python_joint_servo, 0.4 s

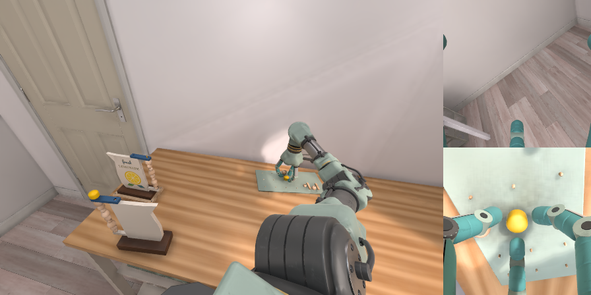R joints 145 119 -119 72 107 -128 -73, 150 -755 815, 0 0 -100, 24 97 0, 36, tips 0 -26 146, 22 13 146, -22 13 146. L joints 3 71 62 133 -137 106 -95, 379 486 1234, 97 4 -25, 6 -100 4, 142, tips 0 82 147, 71 -41 147, -71 -41 147. Torso joints 317. Base. Head -56 33. Camera 72 -75 1372, 47 -70 -54, -83 -56 0
right.servo_j([2.528, 2.069, -2.085, 1.262, 1.861, -2.232, -1.273])
right.gripper.move(0.036)
right.move_thumb(0.000, -0.026, 0.146)
right.move_index(0.022, 0.013, 0.146)
right.move_middle(-0.022, 0.013, 0.146)
left.servo_j([0.058, 1.231, 1.088, 2.326, -2.398, 1.844, -1.651])
left.gripper.move(0.142)
left.move_thumb(0.000, 0.082, 0.147)
left.move_index(0.071, -0.041, 0.147)
left.move_middle(-0.071, -0.041, 0.147)
torso.move(0.317)
base.move(0.000, 0.000, 0.000)
head.move(-0.978, 0.575)

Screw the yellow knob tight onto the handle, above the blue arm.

right.servo_j([2.549, 2.081, -2.108, 1.256, 1.831, -2.209, -1.294])
right.gripper.move(0.035)
